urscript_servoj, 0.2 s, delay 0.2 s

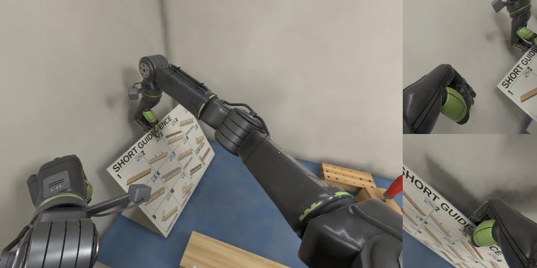R joints 81 11 -52 45 64 -95 -18, 616 -127 1045, -30 -25 -92, 63 67 -39, 0, tips 16 40 123, 21 52 126, 4 50 124, -12 49 122, -28 48 109. L joints 35 3 -46 139 -31 -111 33, 439 73 1117, 57 7 -82, -81 -11 -57, 0, tips 21 -44 80, 17 -48 124, 6 -44 75, -10 -40 66, -22 -38 59. Torso joints 468. Base. Camera 101 -40 1448, 69 -35 -63, -45 -89 0
servoj([1.4134, 0.1948, -0.9108, 0.7828, 1.1184, -1.6533, -0.3197]) # right
rq_move(255) # right
set_thumb([0.016, 0.040, 0.123]) # right
set_index([0.021, 0.052, 0.126]) # right
set_middle([0.004, 0.050, 0.124]) # right
set_ring([-0.012, 0.049, 0.122]) # right
set_little([-0.028, 0.048, 0.109]) # right
servoj([0.6050, 0.0597, -0.7988, 2.4279, -0.5453, -1.9422, 0.5821]) # left
rq_move(255) # left
set_thumb([0.021, -0.044, 0.080]) # left
set_index([0.017, -0.048, 0.124]) # left
set_middle([0.006, -0.044, 0.075]) # left
set_ring([-0.010, -0.040, 0.066]) # left
set_little([-0.022, -0.038, 0.059]) # left
set_torso([0.468])
set_base([0.000, 0.000, 0.0000])

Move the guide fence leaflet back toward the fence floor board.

servoj([1.4257, 0.1929, -0.9093, 0.7847, 1.1166, -1.6631, -0.3136]) # right
rq_move(254) # right
set_thumb([0.025, 0.090, 0.084]) # right
set_index([0.016, 0.015, 0.103]) # right
set_middle([0.006, 0.036, 0.115]) # right
set_ring([-0.011, 0.041, 0.117]) # right
set_little([-0.026, 0.046, 0.108]) # right
set_thumb([0.022, -0.044, 0.080]) # left
set_index([0.017, -0.047, 0.125]) # left
set_middle([0.006, -0.043, 0.075]) # left
set_ring([-0.010, -0.040, 0.067]) # left
set_little([-0.022, -0.038, 0.060]) # left
set_base([0.000, 0.000, -0.0001])
